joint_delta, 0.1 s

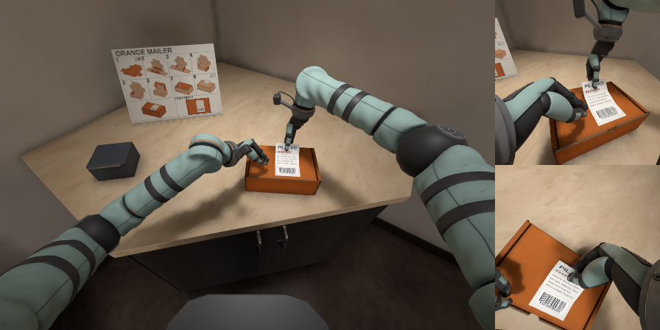R joints 80 35 -63 58 119 -108 88, 562 -127 110, -58 23 -78, 76 -18 -62, 0, tips 13 34 104, 18 41 105, 4 43 105. L joints 45 25 -39 106 56 -69 95, 493 -50 124, -5 -73 -68, -100 7 0, 0, tips 11 -34 104, 18 -40 105, 4 -43 105. Torso joints 317. Base. Head 0 45. Camera 105 1 535, 67 0 -74, 0 -100 0

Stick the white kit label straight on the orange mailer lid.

R499501500503500501502500t504515494i499490495m500496498 L519444474466457479527501t501496499i500500500m500501500 B500500500
